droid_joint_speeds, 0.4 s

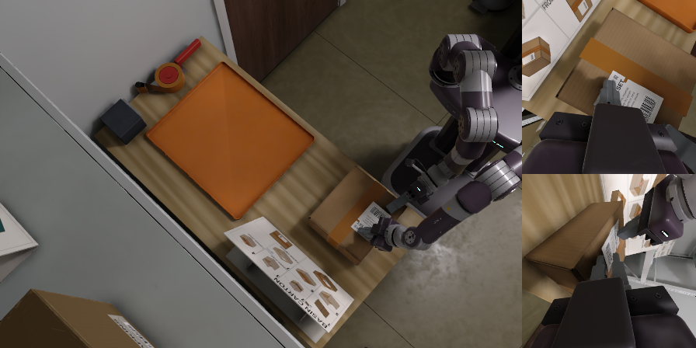R joints -40 46 36 99 56 -68 -96, 491 -50 970, 88 -26 -39, 41 1 91, 15. L joints -14 65 9 62 -116 -37 73, 612 -69 963, 22 -61 -76, -94 -34 0, 0. Torso joints 807. Base. Camera 1003 -7 2649, -18 -25 -95, -67 74 -7

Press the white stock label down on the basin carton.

[-0.05, -0.51, 0.16, 0.55, -0.08, -0.03, 0.31, 0.84, -0.03, -0.35, 0.18, 0.33, 0.22, 0.09, -0.24, 1.00, 0.000, 0.000, 0.000, 0.000]
